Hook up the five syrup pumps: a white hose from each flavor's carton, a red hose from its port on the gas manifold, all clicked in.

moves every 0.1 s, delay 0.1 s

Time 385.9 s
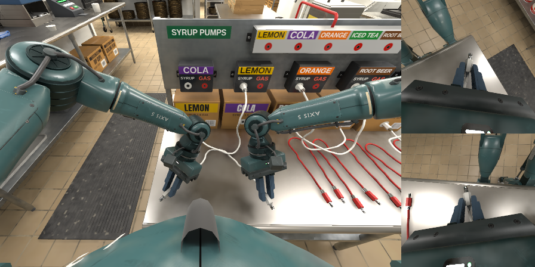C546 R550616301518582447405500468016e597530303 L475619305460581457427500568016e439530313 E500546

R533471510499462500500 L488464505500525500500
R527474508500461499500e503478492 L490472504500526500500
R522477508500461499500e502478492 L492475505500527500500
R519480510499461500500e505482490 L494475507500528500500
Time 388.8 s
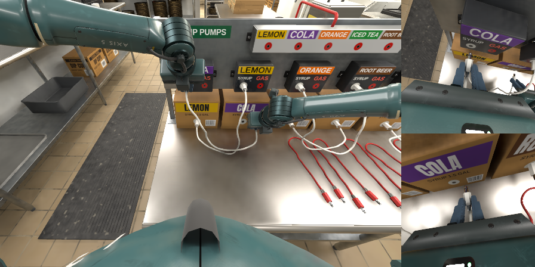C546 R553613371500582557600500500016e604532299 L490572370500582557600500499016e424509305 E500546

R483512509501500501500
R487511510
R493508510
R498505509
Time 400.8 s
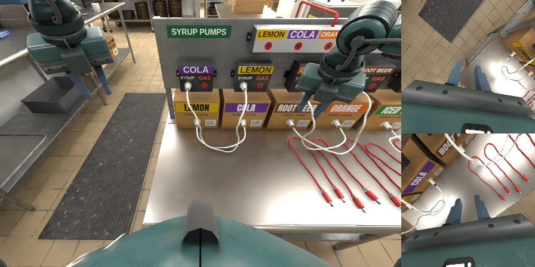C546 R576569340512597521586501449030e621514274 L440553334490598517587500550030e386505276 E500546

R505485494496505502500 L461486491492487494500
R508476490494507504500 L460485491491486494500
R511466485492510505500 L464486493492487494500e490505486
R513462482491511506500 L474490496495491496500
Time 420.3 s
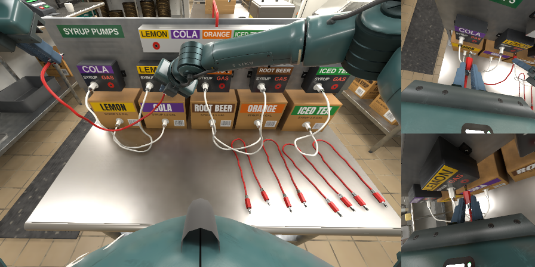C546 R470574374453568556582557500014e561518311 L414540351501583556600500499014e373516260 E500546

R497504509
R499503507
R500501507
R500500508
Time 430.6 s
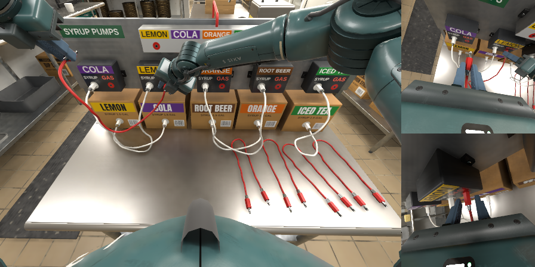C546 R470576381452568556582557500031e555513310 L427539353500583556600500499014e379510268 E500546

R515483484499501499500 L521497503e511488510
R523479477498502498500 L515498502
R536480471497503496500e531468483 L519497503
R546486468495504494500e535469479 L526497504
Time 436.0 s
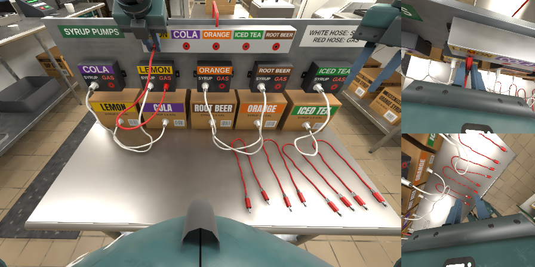C546 R584544330500600500571500429031e621505267 L468544379501584555600501498014e413502298 E500546

L500499515504500499500
hold
hold
hold
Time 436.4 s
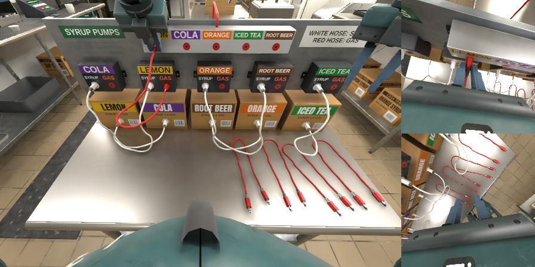C546 R584544330500600500571500429031e621505267 L468544381501584554600500498014e414502299 E500546

L500499514504500492500
L500499515504499484500
L500499515504499480500
L500499514504500482500
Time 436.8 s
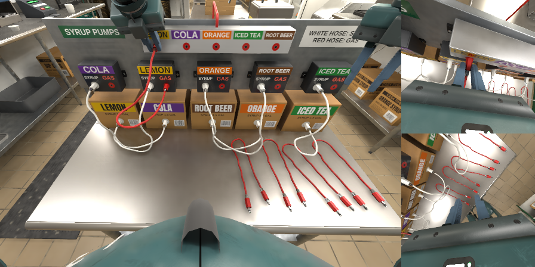C546 R584544330500600500571500429031e621505267 L468544381515583554598482499014e408506298 E500546

L500499513504500496500
L500499513504500510500
L500499513504500518500e523485505
L500499512504500517500
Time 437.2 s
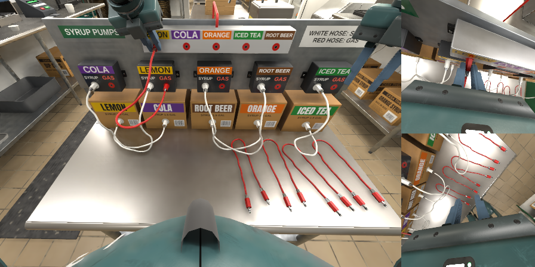C546 R584544330500600500571500429031e621505267 L468544381508584554600491499014e411504298 E500546

L500499507503500510500
L500500503502500503500
L500500499
L500500497501501500500
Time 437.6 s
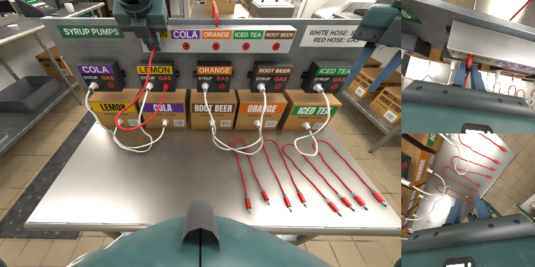C546 R584545329500600500571500429031e621505266 L467544380501583555600500499014e413502297 E500546

hold
L501500497
hold
hold
L501499504500500500500
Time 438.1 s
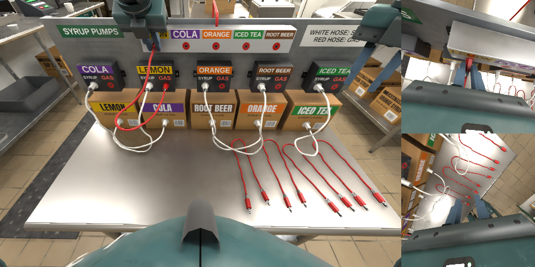C546 R584545329500600500571500429031e621505266 L467544380501583556600500498014e413502297 E500546

L501499510501500499500
L500499513502500492500
L500499515503500485500
L499499515504500481500
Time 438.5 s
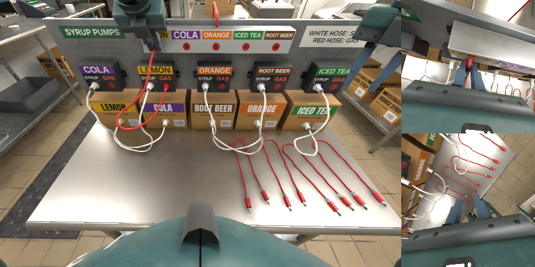C546 R584544330500600500571500429031e621505267 L468544382510584554599489499013e411505299 E500546

L499499514504500483500
L500500513504499496500
L500500513504499510500
L500500513504499517500
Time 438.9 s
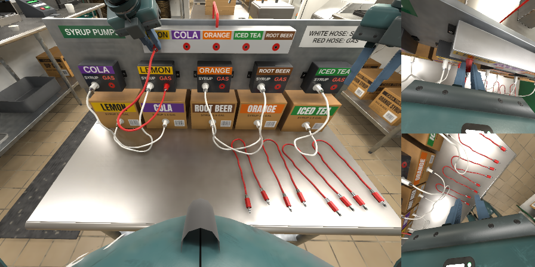C546 R584544330500600500571500429031e621505267 L468543382515583554599483499012e409506298 E500546

L500500513504500516500
L500500513504500503500
L500500513504500491500
L500500513504500497500e499500499
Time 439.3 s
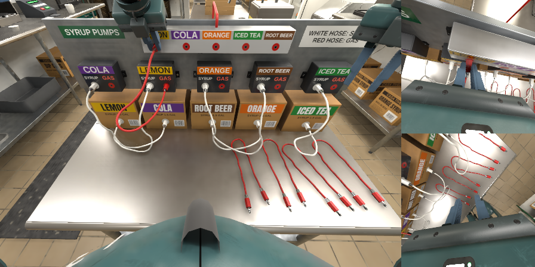C546 R584544330500600500571500429031e621505267 L468543382509584554600491499012e411505299 E500546

L500500513504500509500
L500500508503500510500
L500501503
L500501499502500500500
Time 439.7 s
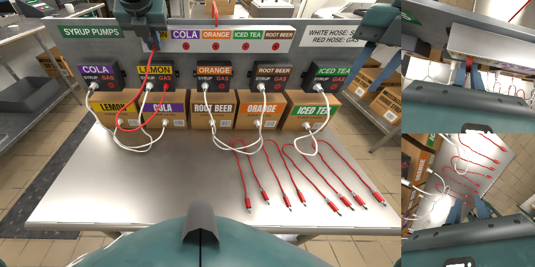C546 R584544329500600500571500429031e621505266 L467543381501584555600500498012e414502298 E500546

L500501497
L501501497500500500500
hold
hold
L500500504500500500500
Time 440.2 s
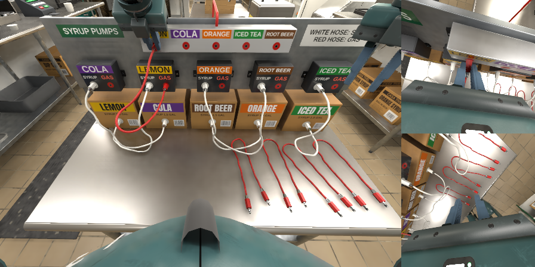C546 R584544329500600500571500429031e621504266 L467543381501583556600500499012e413502297 E500546

L500499510501500499500
L500499514502500492500
L500499516503500485500
L499499516504500481500
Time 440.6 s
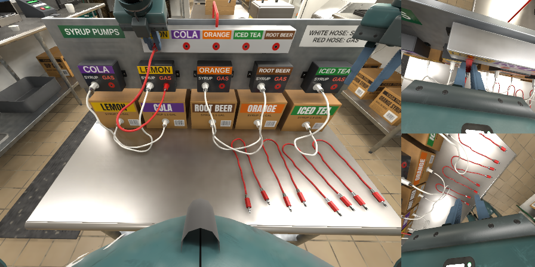C546 R584544330500600500571500429031e621505267 L468543382506584554600493499012e411504299 E500546

L499499516504499482500
L499499516504499495500
L500499516505499510500
L500499517505499517500
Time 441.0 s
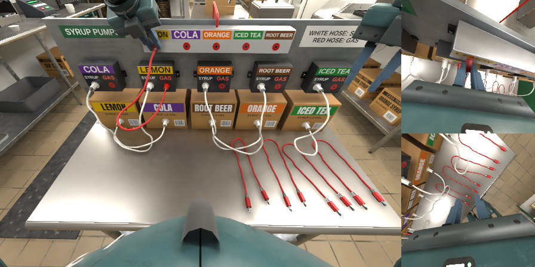C546 R584544330500600501571500429031e621505267 L468543382517583553598480499012e409506299 E500546

L500499517505500515500
L500499517505500502500
L500499517505500491500
L500499517505500497500
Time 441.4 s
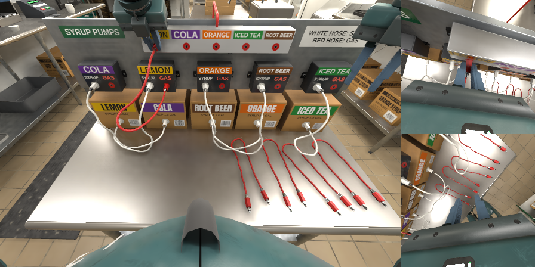C546 R584544330500600501571500429031e621505267 L468543382506584553600493499012e412505299 E500546

L500499515505500508500e512492502
L500499510504500509500
L500500504
L500500501503500500500
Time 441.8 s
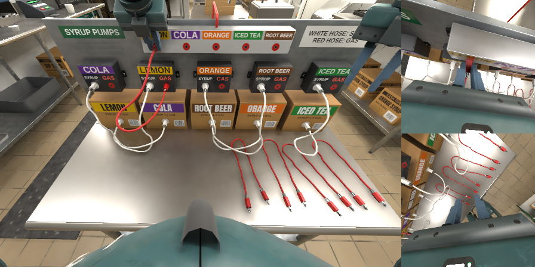C546 R584544330500600500571500429031e621505267 L467543381501584554600500499012e414502299 E500546

L500500499
L500500498501500500500
hold
hold
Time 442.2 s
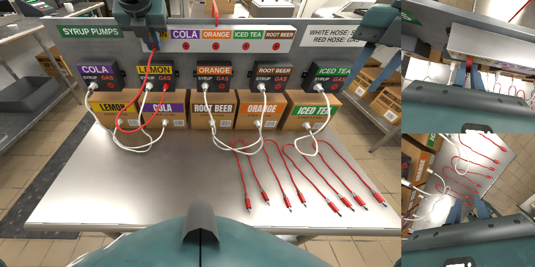C546 R584545329500600500571500429031e621505266 L467543381501583555600500499012e413502297 E500546

L501499505501500500500
L500499510502500499500
L500499514502500492500
L500499517503500485500
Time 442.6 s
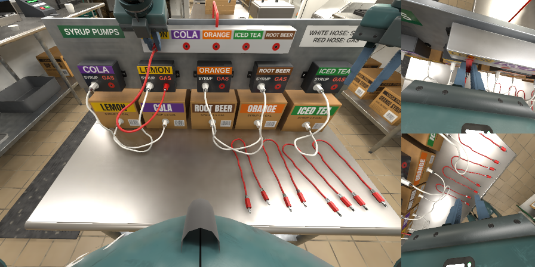C546 R584544330500600500571500429031e621505267 L468544382502584555600499498012e413503299 E500546

L499499517504500481500
L499499517504499483500
L499499517505499495500
L500499517505499509500
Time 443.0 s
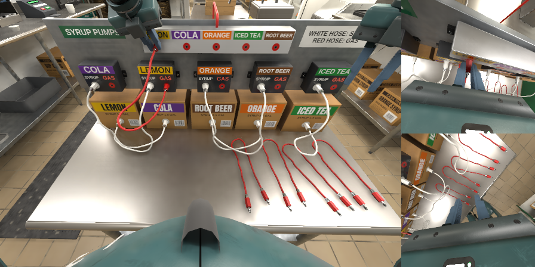C546 R584544330500600501571500429031e621505267 L468543382520582553597477499012e408507298 E500546

L500499517505499517500
L500499517506500516500
L500499517506500503500
L500499517505500491500
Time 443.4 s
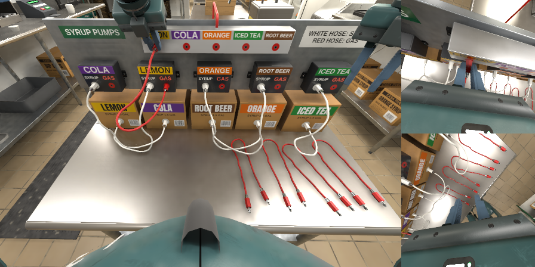C546 R584544330500600501571500429031e621505267 L467543382503584554600498498012e413504300 E500546

L500499517505500496500
L500499516505500508500
L500500511504500509500
L500500504503500503500
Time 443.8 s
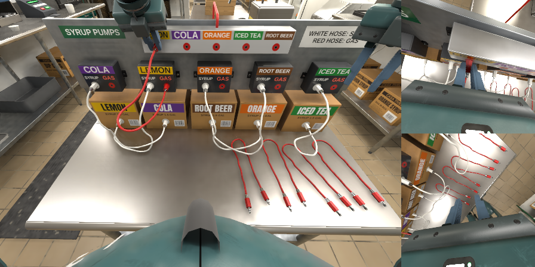C546 R584544330500600501571500429031e621505267 L467543382501584554600499499012e414503300 E500546

L500500501e497495496
L500500499502500500500
L501500499
hold
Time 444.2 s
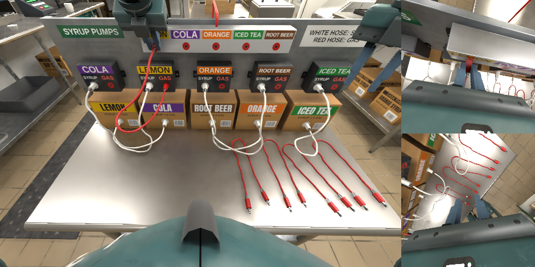C546 R584545329500600500571500429031e621505266 L467544381501584555600500499012e414502298 E500546

hold
L500500498500501500518
hold
hold
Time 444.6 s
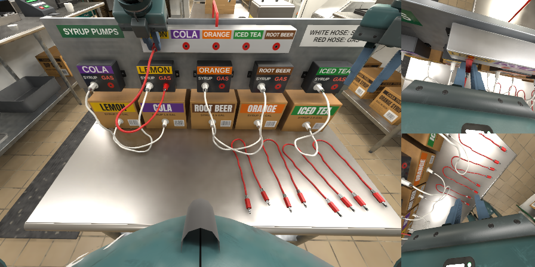C546 R584545329500600500571500429031e621505266 L467544380501583555600500498022e413502297 E500546

hold
hold
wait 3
L500497499
L500492495
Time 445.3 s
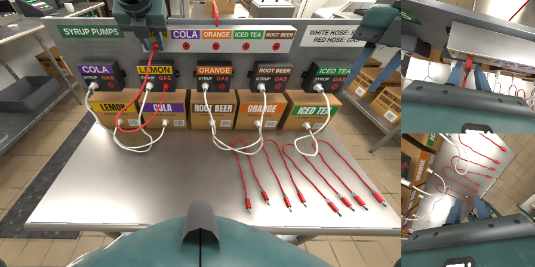C546 R584545329500600500571500429031e621505266 L467543380501583555600500498030e413502297 E500546

L498485488499499500500
L495478480498497500500
L486481474496494500500
L474493471493490500500
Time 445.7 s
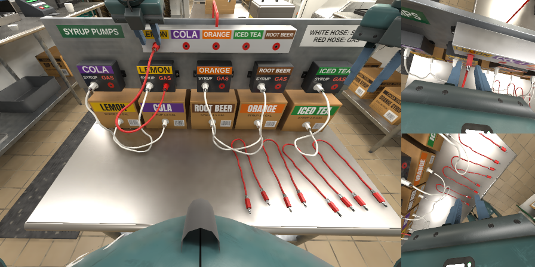C546 R584545329500600500571500429031e621505266 L466536374499585553600500501030e410498293 E500546

L466503470490487499500
L463507470489485498500
L468508474490486498500
L477506482492490499500
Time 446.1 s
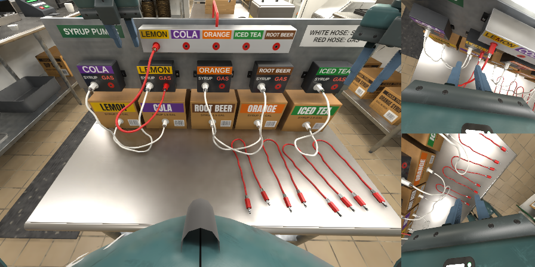C546 R584545329500600500571500429031e621505266 L453537362493590542598500518030e403498288 E500546

L486504488495494499500e494499494
L489503490496495499500e494498493
L485504487495493498500
L477506480493489497500
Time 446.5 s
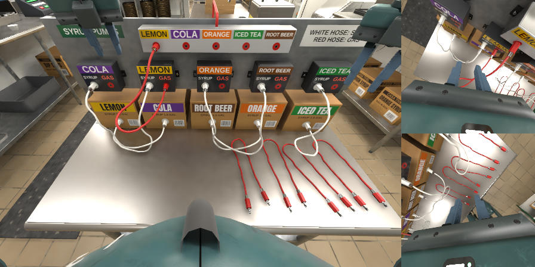C546 R584545329500600500571500429031e621505266 L444539355490594532595500531030e397498284 E500546

L475506478492488497500
L480504482493491497500
L485503486495493498500
L488503489496494499500
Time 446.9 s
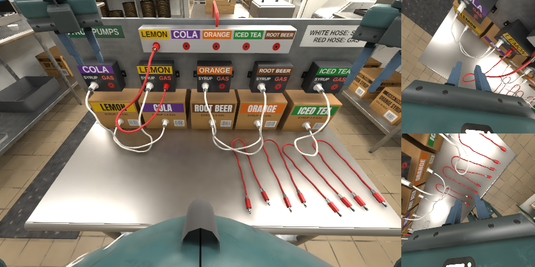C546 R584545329500600500571500429031e621505266 L435541347490597521589499545030e391501279 E500546

L486503487495493498500
L479505480493490496500
L474506474492486494500
L472506471491485493500
